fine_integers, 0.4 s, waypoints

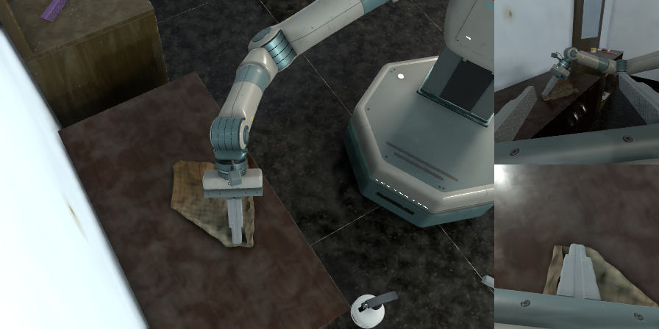R 801 -288 537, 47 39 -79, 56 -83 -8, 0. L 630 176 807, 4 -100 -7, -98 -5 21, 128. Camera 1133 -57 1664, -40 -25 -88, -55 83 1
80110,-28762,53703,-26412,-7721,-8643,0,62967,17592,80714,13847,-10737,10482,12800

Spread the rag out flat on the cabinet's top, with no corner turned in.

79961,-28503,52824,-26227,-7552,-8487,1534,62959,17609,80713,13840,-10742,10490,12800
